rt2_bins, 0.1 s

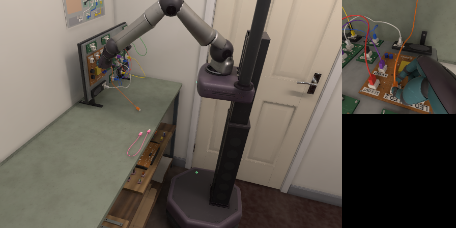R 712 -36 1147, 73 -68 -6, -6 2 -100, 1, tips 15 36 124, 16 60 126, 7 45 63, -11 43 56, -22 42 50. Base. Camera 120 1258 1667, 11 -84 -53, -98 -17 7

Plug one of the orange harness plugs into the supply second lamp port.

0 128 128 128 128 129 128 238 128 126 128 128 130 128 128 128 128 128 128 128 128 128 128 128 128 128
